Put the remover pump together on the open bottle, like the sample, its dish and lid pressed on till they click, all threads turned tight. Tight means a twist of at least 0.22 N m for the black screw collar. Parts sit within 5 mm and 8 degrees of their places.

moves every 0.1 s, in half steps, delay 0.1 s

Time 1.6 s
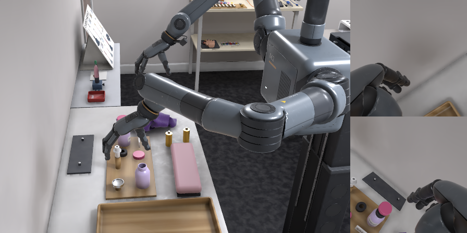C531 R481670616500600499402499482096t517487622i529606624m506607625r482607621e575572641 L466677501499600500598501518096t517513622i529394623m506393625r482393621e546616435

hold
B502500494
B508500479
B515499460
R497504505 L494502505 B518499449
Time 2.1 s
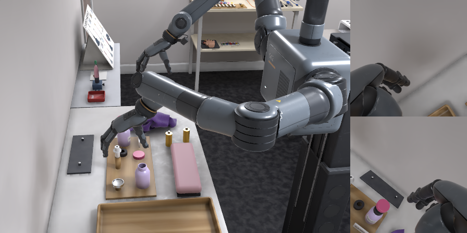C531 R482669620499600500401499486096t517487622i529606623m506607625r482607621e576572641 L463677505499600501599501514096t517513622i529394623m506393625r482393621e542616436

B518499451
R498502504 B514499465
B507500484
R507494492 L508496491
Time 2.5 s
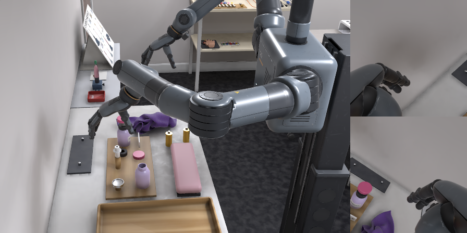C531 R485670636500600499400500498096t517487622i529606623m506607625r482607621e583573645 L452678525500600500600500502096t517513622i529394623m506393625r482393621e521616446

hold
hold
hold
hold
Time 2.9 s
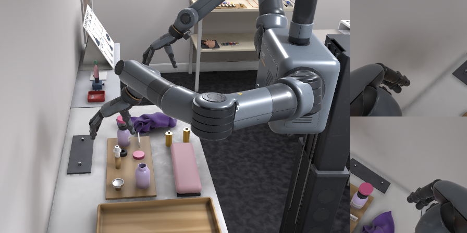C531 R486669635499600500400499499096t517487622i529606623m506607625r482607621e583573645 L453677524499600501600501502096t517513622i529394623m506393625r482393621e521616446

hold
R502498499
hold
hold
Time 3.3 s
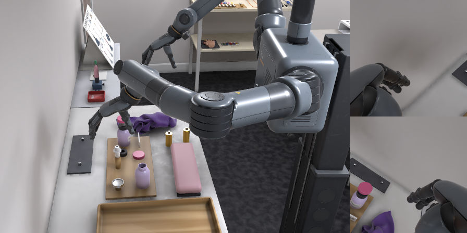C531 R486670636499600499400499499096t517487622i529606623m506607625r482607621e583573645 L452677524500600500600500501096t517513622i529394623m506393625r482393621e521616446

hold
Rr500499500
Rr502482501
Rr504452490
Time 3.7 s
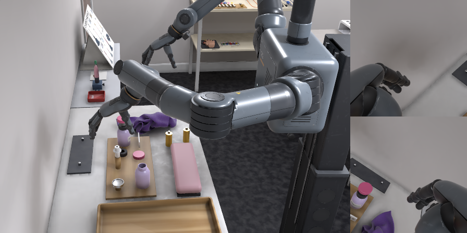C531 R486670636499600499400499499096t517487622i529606623m506607625r482606621e583572645 L452677525500600500600500501096t517513622i529394623m506393625r482393621e521616446

Rr505437462
Rr503454450
Rr501480460
Rr500497479
